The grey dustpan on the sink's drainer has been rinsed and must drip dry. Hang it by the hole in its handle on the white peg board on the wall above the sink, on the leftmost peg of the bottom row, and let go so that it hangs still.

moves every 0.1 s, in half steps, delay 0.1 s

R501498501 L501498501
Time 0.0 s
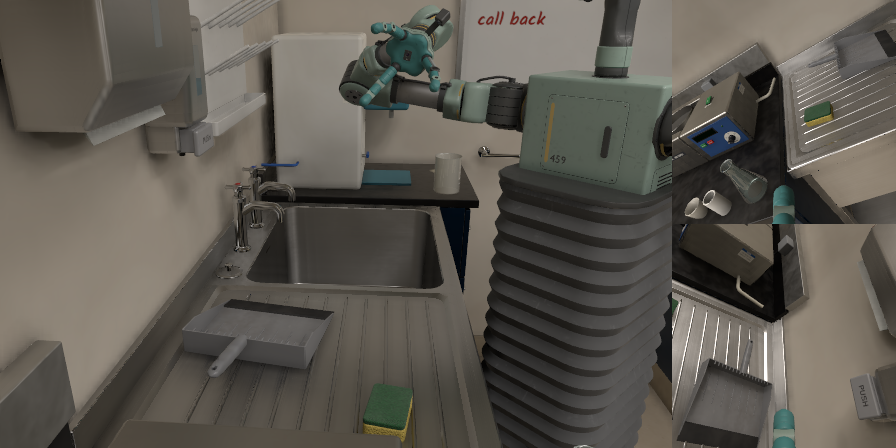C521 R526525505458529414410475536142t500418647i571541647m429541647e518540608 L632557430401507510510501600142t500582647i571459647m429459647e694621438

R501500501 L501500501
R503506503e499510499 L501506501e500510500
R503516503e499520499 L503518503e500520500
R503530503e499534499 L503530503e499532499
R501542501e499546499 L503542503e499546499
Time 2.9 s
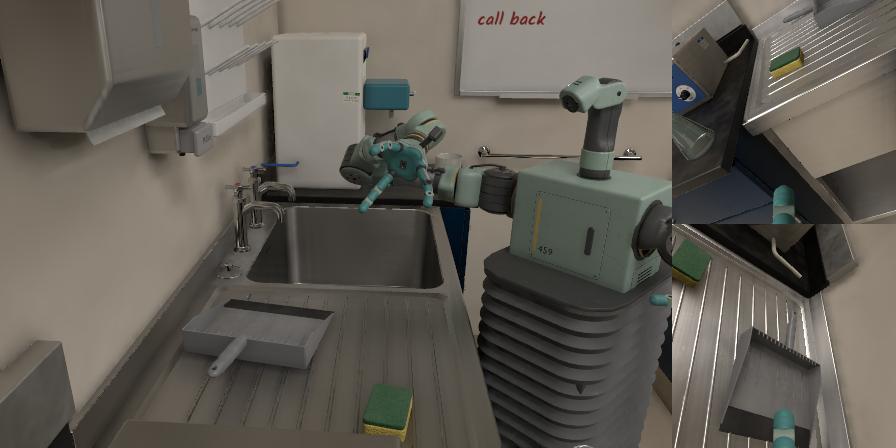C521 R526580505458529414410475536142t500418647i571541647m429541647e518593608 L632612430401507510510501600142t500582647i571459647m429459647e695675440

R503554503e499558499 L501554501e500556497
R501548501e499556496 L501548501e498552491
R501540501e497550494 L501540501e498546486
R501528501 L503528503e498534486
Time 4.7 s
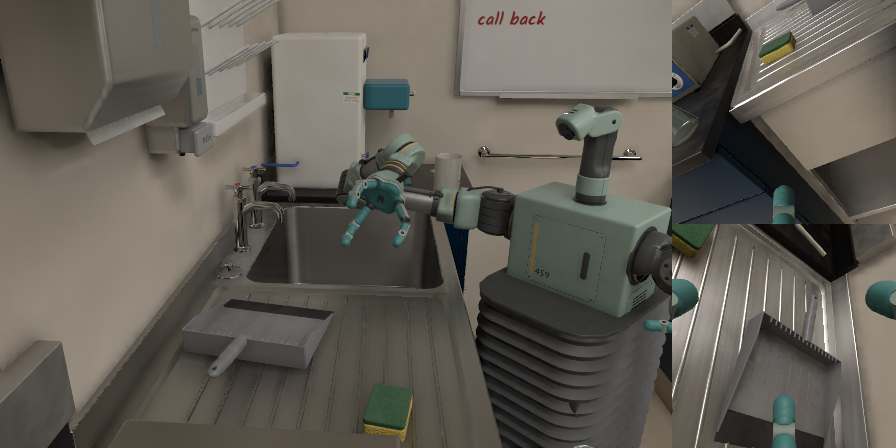C521 R512597493460542418409474531110t500435647i553531647m447531647e514608598 L632623430401507509510501600142t500582647i571459647m429459647e694687438

R393548411534498496500t500508500i490494500m510494500
R391550412534500499500t500508500i490494500m510494500
R391550412535502500500t500508500i490494500m510494500
R390552414535504503500t500508500i491495500m509495500
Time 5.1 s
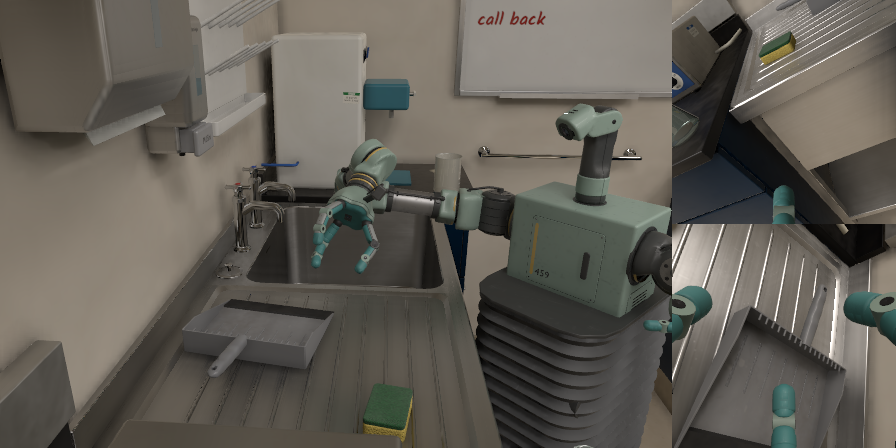C521 R496605480462557427408471525086t500444647i542524647m458524647e512606584 L632624430401507509510501600142t500582647i571459647m429459647e695687438

R391550415534506505500t500509500i495498500m505498500
R390552416536508508500t500511500i497498500m503498500
R390552416536512510500t500504500
R391552418539516513500t500508499i487492497m513492497
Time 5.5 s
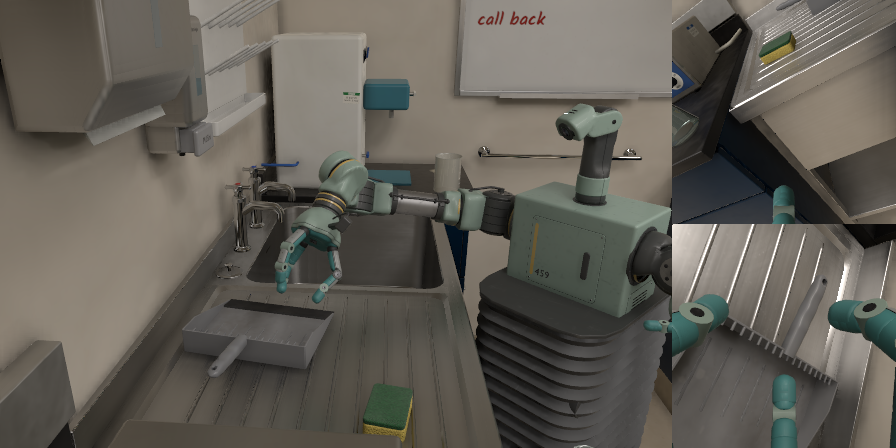C521 R479613467460569439408466521067t500455647i534520647m466520647e512602566 L632624430401507509510501600142t500582647i571459647m429459647e695687438

R402548424535520515500t500503500i499500500m501500500
R415542436532520514500t500508499i493496498m507496498
R433534450522516512500t500502500i506503501m494503501
R449524465515510511500
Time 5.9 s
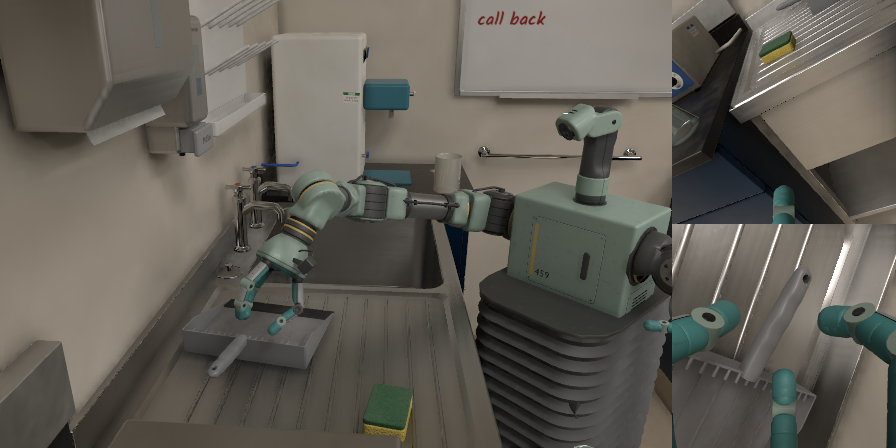C521 R463622455452576457412456521054t500461646i529517646m471517646e519598542 L632624430401507509510501600142t500582647i571459647m429459647e695687438

R468514480508506506500i505503501m495503501
hold
hold
hold
